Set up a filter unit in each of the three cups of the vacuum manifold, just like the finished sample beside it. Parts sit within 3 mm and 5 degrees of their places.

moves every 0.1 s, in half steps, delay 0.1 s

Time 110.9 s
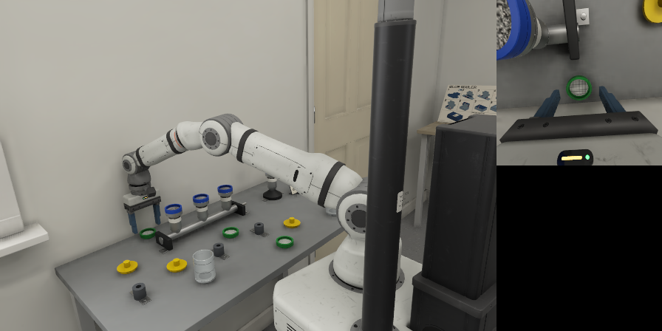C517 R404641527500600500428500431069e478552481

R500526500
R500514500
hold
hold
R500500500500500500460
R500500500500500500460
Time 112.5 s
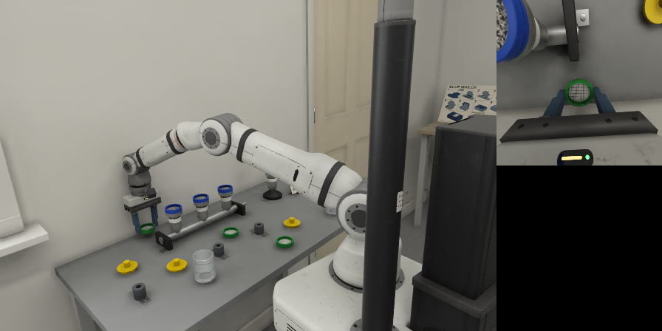C517 R405635526500600500428500431054e480545479

R527398462
R532398461
R534398462
R539398468
R541398479
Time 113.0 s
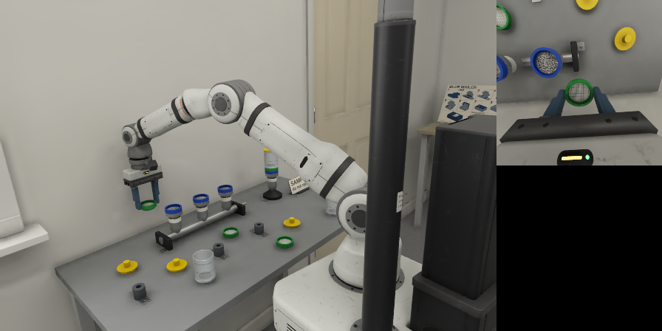C517 R412609517500600500428500431054e490524470

R546398493
R549400500
R551414506
R547436509
R541482510
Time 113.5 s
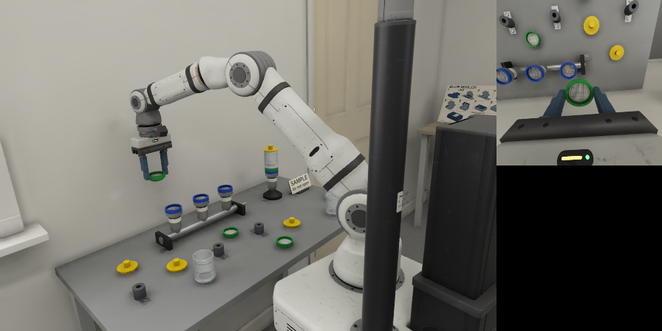C517 R424585516500600500428500431054e502511466

R533528509
R522570507
R513594505
R507596503
R503580501
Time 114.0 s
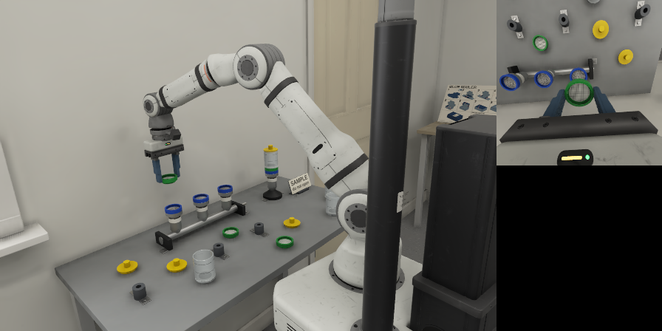C517 R431598518500600500428500431054e503511468

R502556499
R502538499
R500524500
R500514500
R500506500
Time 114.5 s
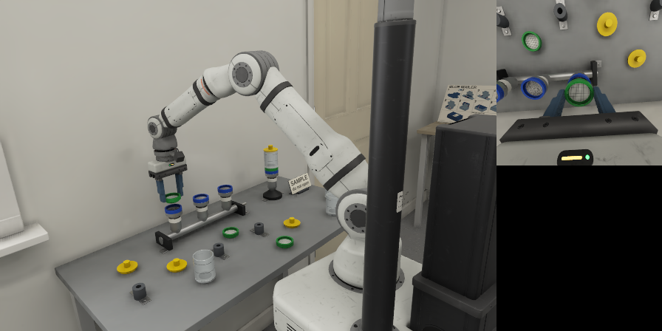C517 R431610518500600500428500431054e501514470

hold
hold
R500510500
R500520500
R500522500
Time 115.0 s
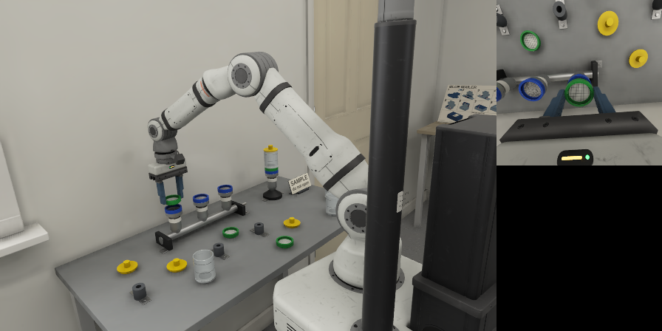C517 R431612518500600500428500431054e500514470

R500516500
R502514499
R502514499
R500510500
R500506500500500500511
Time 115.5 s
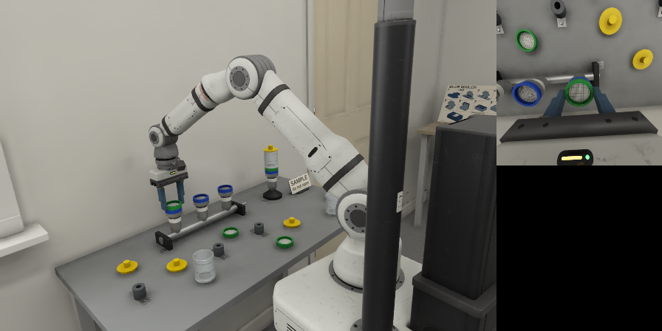C517 R431616518500600500428500431054e499516471

hold
hold
hold
hold
hold
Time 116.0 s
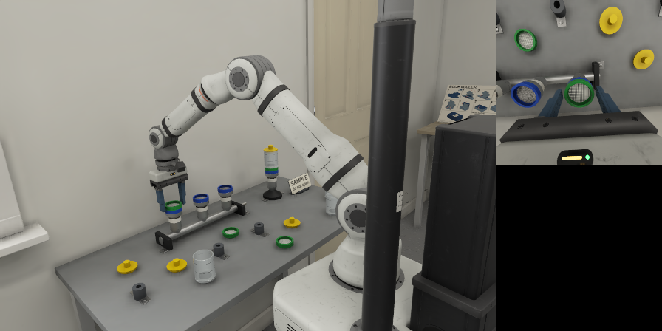C517 R431617518500600500428500431065e499516471

R499496498500500500503
R500482500
R503464501500500500503
R520452501
R543454502
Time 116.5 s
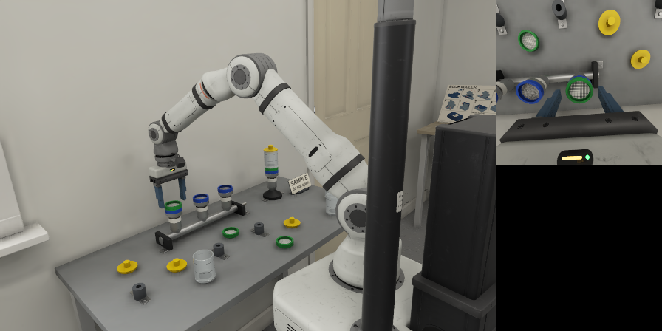C517 R432611518500600500428500431071e501513470

R574470505
R597492506500500500505
R609510507
R609520507
R605534508
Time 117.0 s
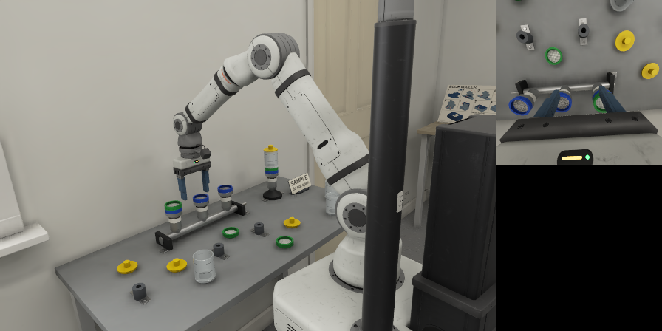C517 R455609519500600500428500431076e515503467

R597548506
R581568505
R566582503
R540584502
R520574501
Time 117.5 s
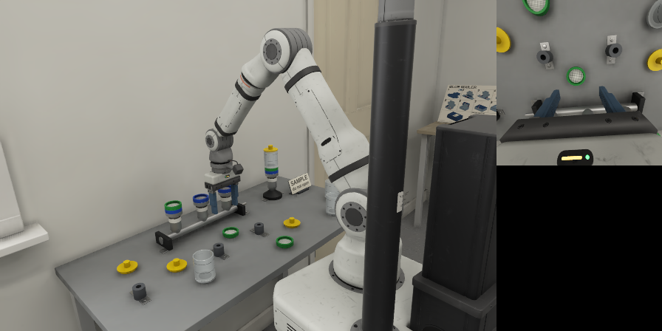C517 R474624521500600500428500431076e520502470

R507556500
R503538501
R500522500
R499512498
R499506498
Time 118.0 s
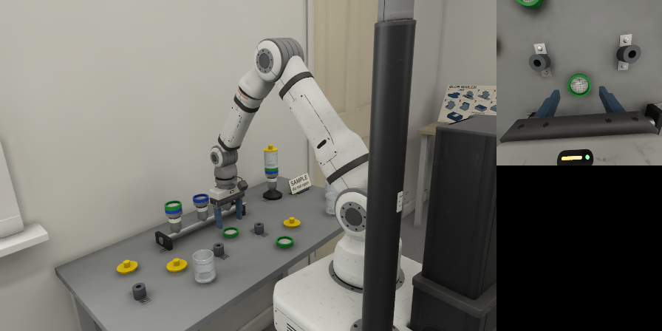C517 R475636521500600500428500431076e516507476

hold
R500500500
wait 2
R500512500
R500524500500500500493
R500534500
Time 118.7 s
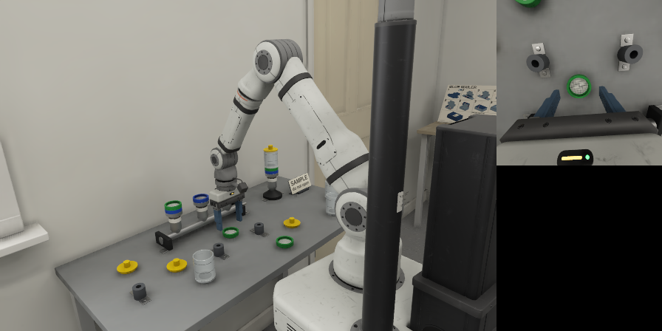C517 R475639521500600500428500431076e515509477

R502534499
R502526499
R500514500
R500506500
R500502500
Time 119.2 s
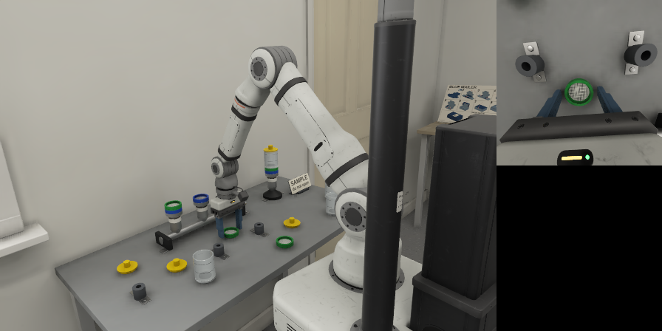C517 R475644521500600500428500431069e513511480

hold
R500498500500500500460
R500498500500500500460
R500500500500500500460
R500500500500500500460
R500500500500500500490
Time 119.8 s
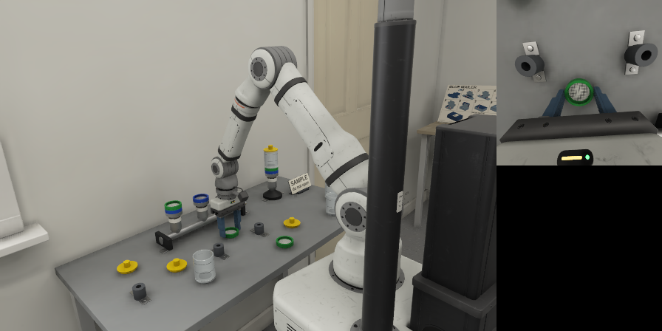C517 R475644521500600500428500431054e513511480

R500500500500500500490
R500498500500500500490
R500482500
R500460500
R498428501
R493404505
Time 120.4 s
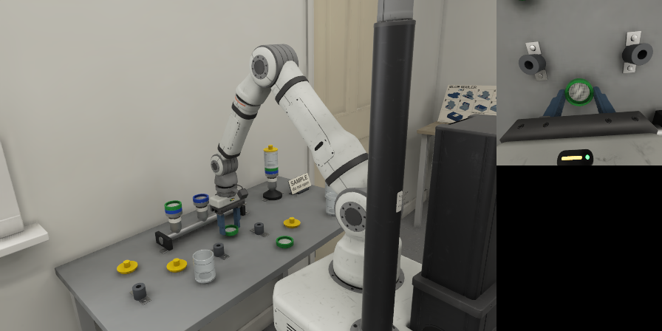C517 R475641521500600500428500431054e514510478

R487390509
R479390515
R464398525
R449412535
R430436546
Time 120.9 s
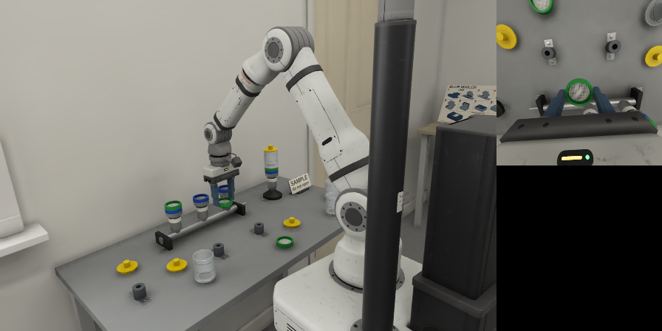C517 R469612525500600500428500431054e521501469

R420460553
R422486552
R436504542
R463518523
R485526510
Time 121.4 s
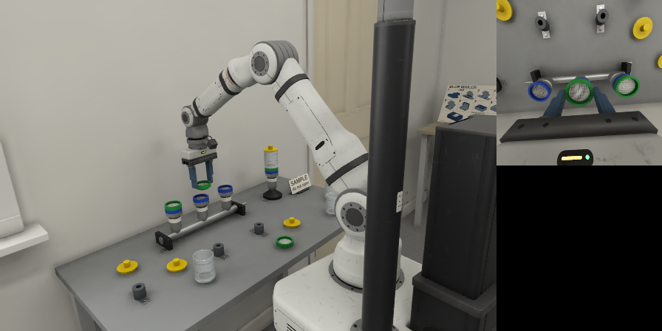C517 R452606536500600500428500431054e511511477

R498524501
R502516499
R500506500
R500502500
hold
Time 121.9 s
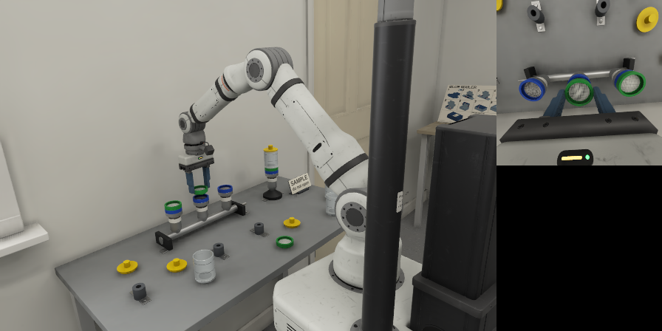C517 R451611537500600500428500431054e510512478

hold
hold
R500506500
R500514500
R500518500
R501516502
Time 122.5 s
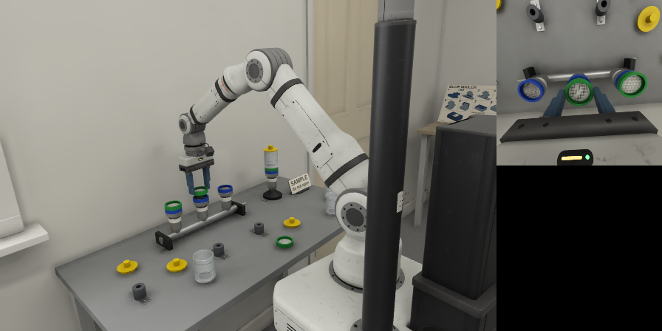C517 R451613537500600500428500431054e509513478

R500514500
R500514500
R500512500
R502508499500500500511
hold
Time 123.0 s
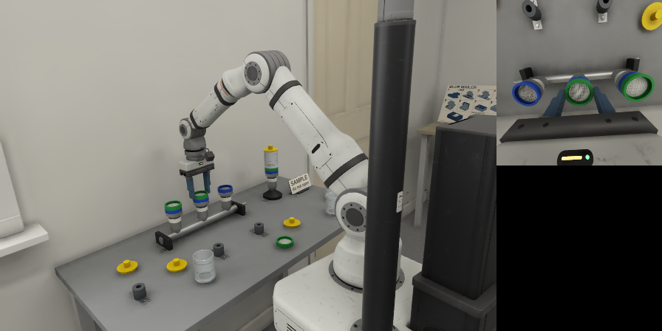C517 R451616537500600500428500431054e509514479

hold
hold
hold
hold
R500494500
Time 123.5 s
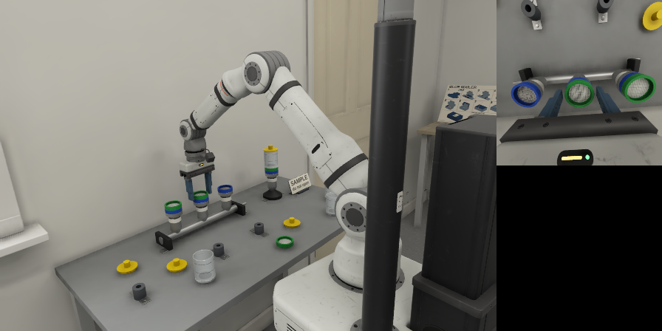C517 R451616537500600500428500431065e509514479

R500480500
R502464499500500500505
R518456490
R537460479500500500504
R564480466
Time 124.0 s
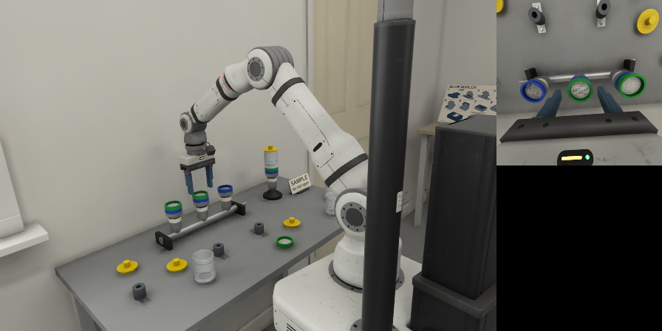C517 R454609535500600500428500431071e513509476

R583504455
R596524448
R596532448500500500505
R596534448
R595534447
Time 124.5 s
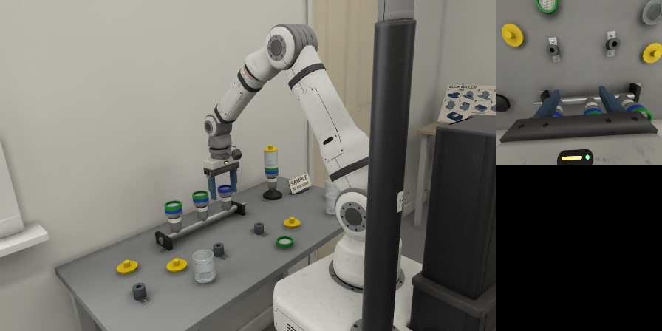C517 R474613524500600500428500431076e523500469

R595532447
R595532447
R594534450
R596534448
R594534450
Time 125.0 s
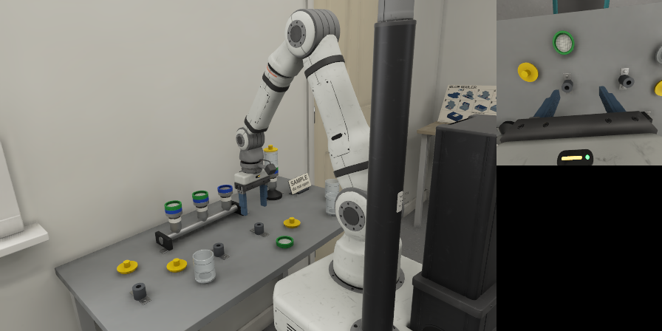C517 R499622511499600500428500431076e534494462

R592536451
R575540458
R556542469
R532540483
R513534494
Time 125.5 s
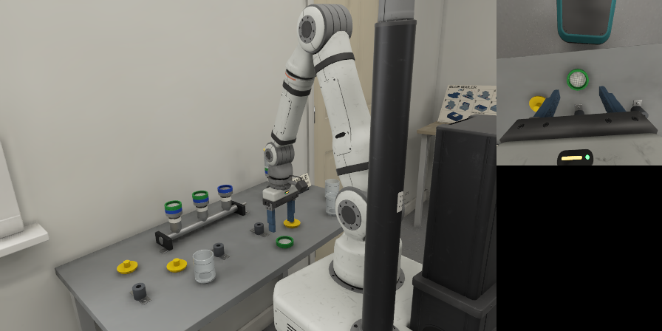C517 R518633501500600500427500431076e540492462

R502524499
R500514500
R500506500
hold
hold
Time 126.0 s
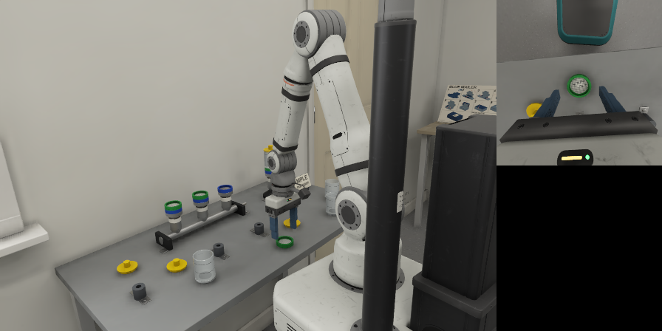C517 R518636500500600500428500431076e538494465

hold
R500510500
R500524500500500500493
R500536500
R501536502
R500526500
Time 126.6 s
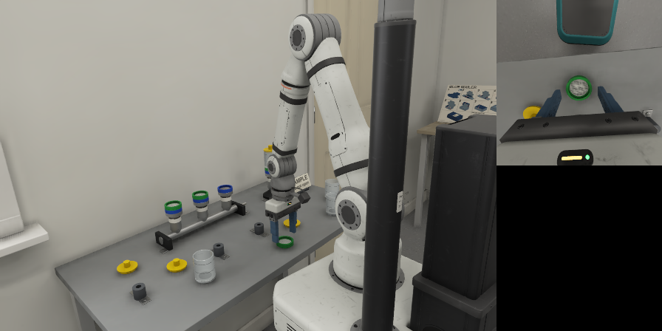C517 R518640500500600500428500431069e536496469

R500514500
hold
hold
R500500500500500500460
R502500499500500500460
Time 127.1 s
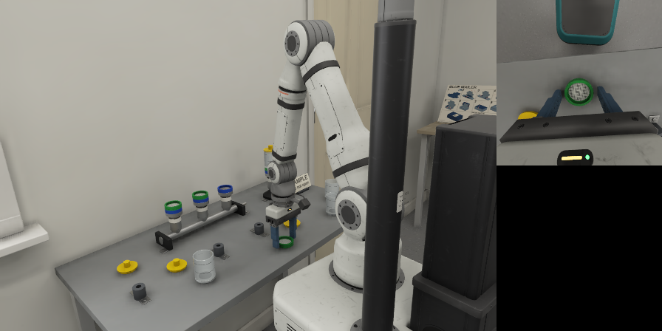C517 R518644501500600500428500431069e534498473

R502500499500500500460
R500500500500500500460
R500500500500500500490
R500500500500500500490
R500496500500500500490
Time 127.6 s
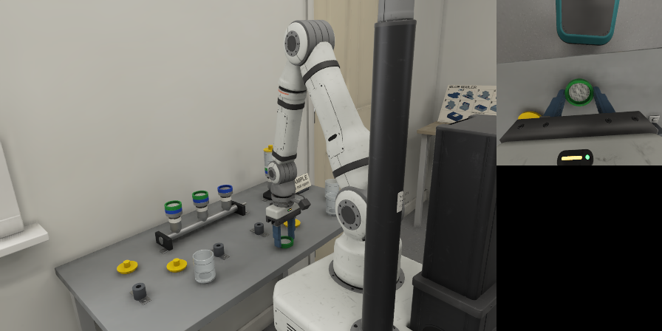C517 R518644500500600500428500431053e534498473

R498482501
R496464505
R485442517
R471428535
R454428553
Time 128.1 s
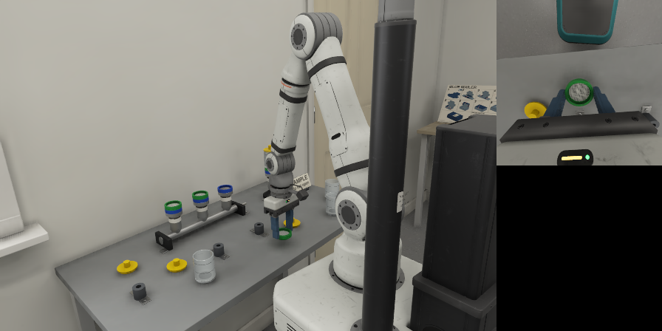C517 R515634504500600500428500431053e538494465

R443438566
R437448575
R434454577
R434458577
R433460578
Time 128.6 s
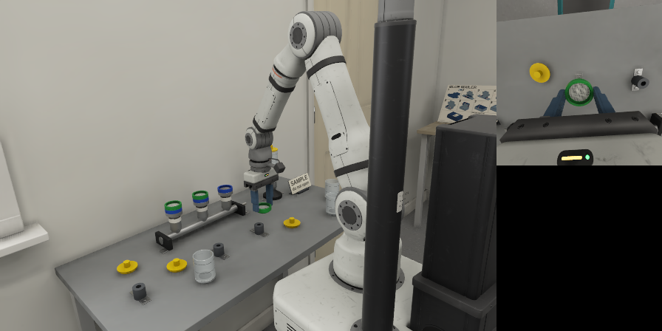C517 R500620522500600500428500431053e535495467

R434462580
R434460580
R433460578
R434460577
R434462577
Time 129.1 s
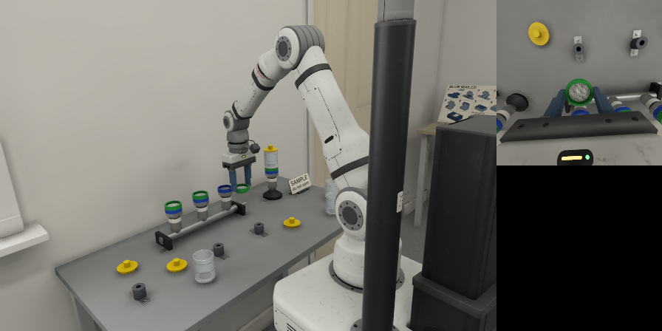C517 R483610542500600500428500431053e527503477

R437466575
R446482562
R460500547
R477516526
R492524510
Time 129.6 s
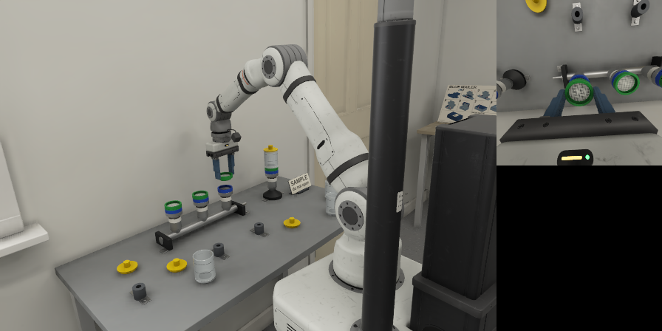C517 R471607556500600500428500431053e519512486

R500522500
R502514499
hold
hold
hold
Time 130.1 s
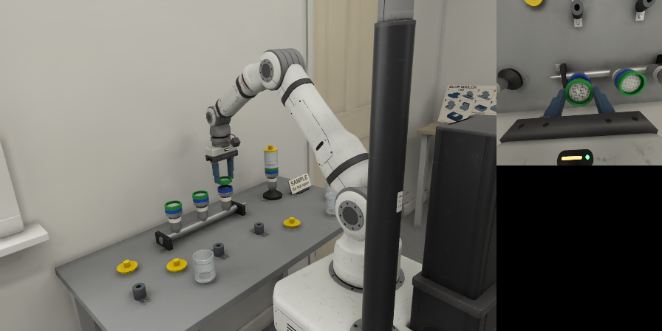C517 R471610556500600500428500431053e519513487

R502508499
R502518499
R502520499
R499516498
R499514498
R500514500
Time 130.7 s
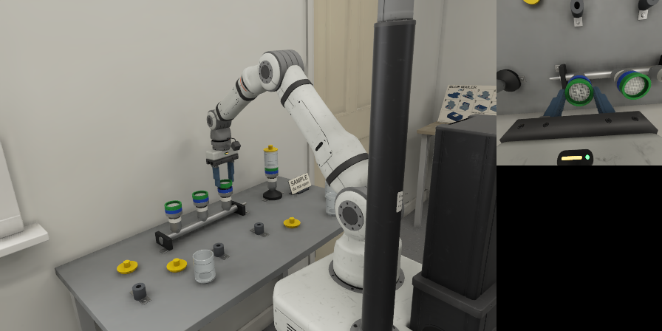C517 R471614556500600500428500431053e518514488

R500510500
R500504500500500500512
R502502499
hold
hold
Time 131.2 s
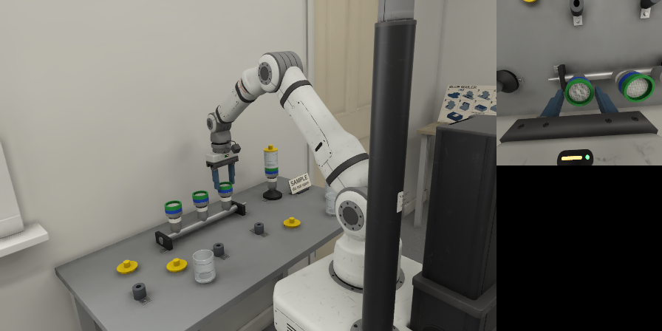C517 R471616556500600500428500431065e518515488

R500496500
R500480500
R503462501500500500504
R523450506
R548450513500500500506
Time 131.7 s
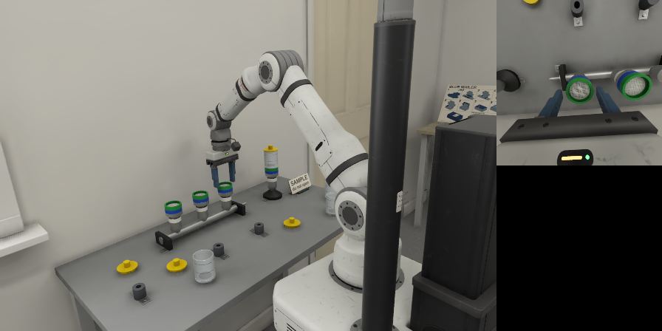C517 R471611556500600500428500431065e520512487

R579468523
R600488528
R611504530
R612508532500500500503
R611510530
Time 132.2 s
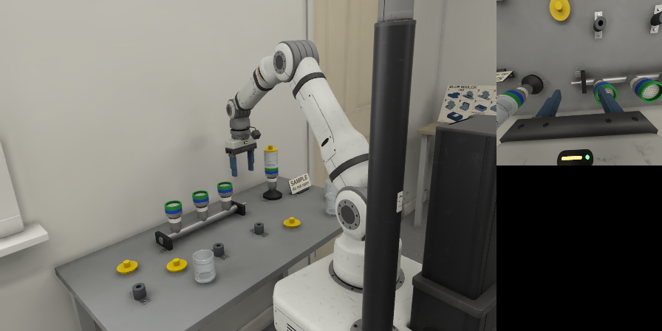C517 R493606562500600500428500431074e532508487

R611510530
R611510530
R612510532499500498504
R612512532
R612512532
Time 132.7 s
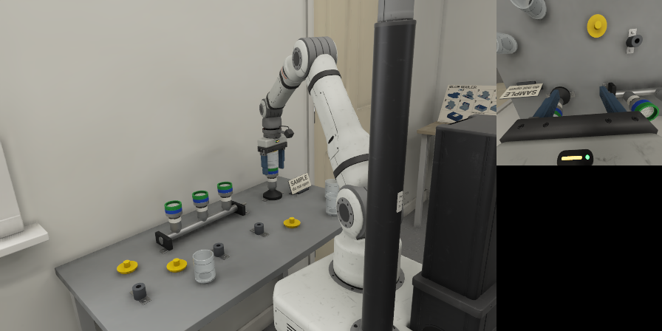C517 R522609570500600500428499431078e544508492

R611510530
R611510530
R611512530
R612512532
R612512532
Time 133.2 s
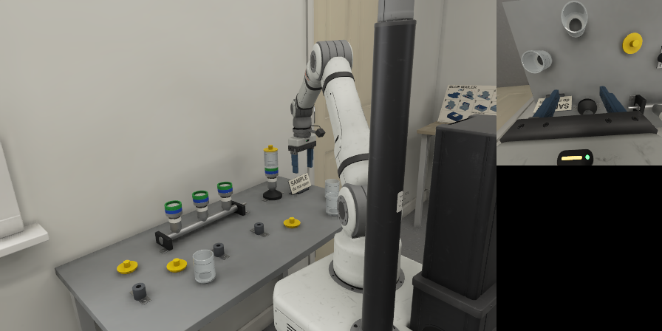C517 R547612578500600499428499431078e554510496

R610514529
R595522524
R574528519
R542534512
R516532506
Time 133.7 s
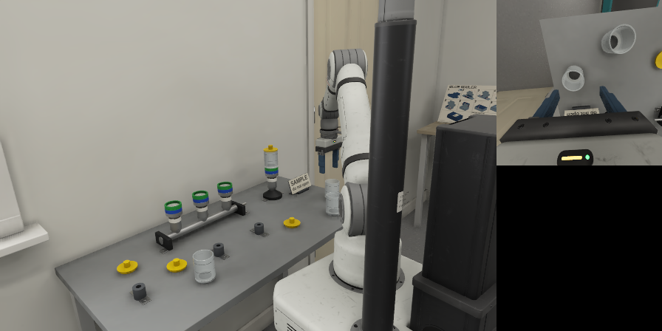C517 R573617585500600499428499431078e566518503

R501524502
R499514498
R500506500
R500502500
hold
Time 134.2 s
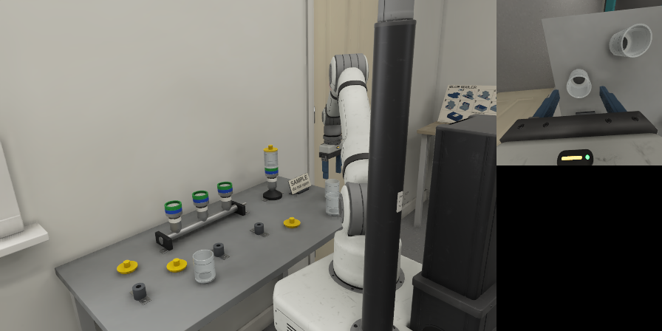C517 R574622585500600500428500431078e566519504

hold
hold
R500512500
R500526500500500500497
R500540500
R500542500
